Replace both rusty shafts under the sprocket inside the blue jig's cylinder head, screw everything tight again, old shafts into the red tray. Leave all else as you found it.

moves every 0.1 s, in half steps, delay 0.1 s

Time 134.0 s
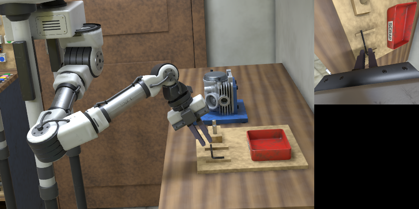C518 R522644602543590496590456498016e422620570

R524452595499494516500e627438479
R525454602501494516500e633436490
R527456604501494516500e633412500
R526458606501494516500e630404514
R526458608501494516500e623394527
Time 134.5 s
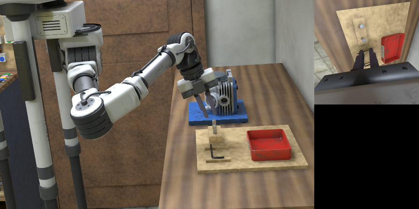C518 R529632628529596497596471503016e458599568

R528460608501494516500e618404542
R528462608501494516500e617432556
R526464608501494516500e614452570
R526466606501494516500e598442575
R525472602503494515500e580434577
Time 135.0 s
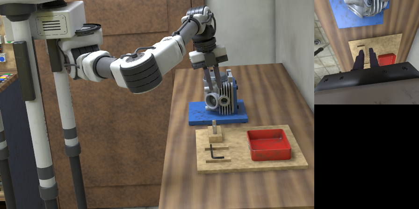C518 R536621658513599498599487508016e489579584

R520480586503494515500
R514486567501494513500
R511496545502496509500
R506502528501498506500
R503504515501498504500
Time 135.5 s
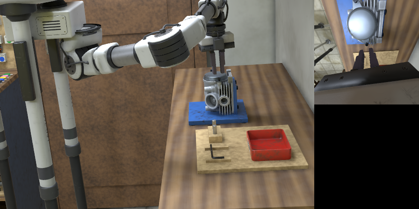C518 R541617676502600499599498512016e501574597

R503504507501498504500
R502504502
hold
hold
hold
R500500500
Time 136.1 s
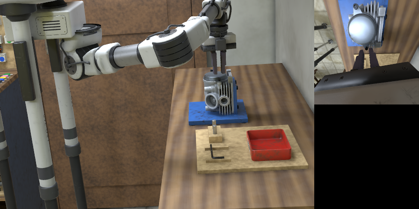C518 R542618678499600500599501513016e503575599

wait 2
R500508500
R500516500
R500520500e497500495
R500518500e497500495
R500514500e500508498
